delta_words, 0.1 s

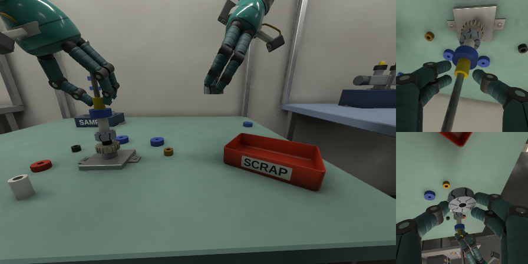R 31 -7 297, -46 88 -12, 7 -10 -99, 30, tips 0 -25 146, 12 25 147, -12 20 146. L -202 20 295, 22 87 44, -97 19 13, 29, tips 0 24 145, 12 -23 147, -12 -22 147. Base. Head -19 18. Camera 164, 0 30 95, 100 0 0

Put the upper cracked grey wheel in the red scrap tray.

R right 44 down 31 away 1 ccw 3 close 14t500503499i500495499m500502500 L right 0 close 1t500500500i500500499m500500500 B500500500 E501500
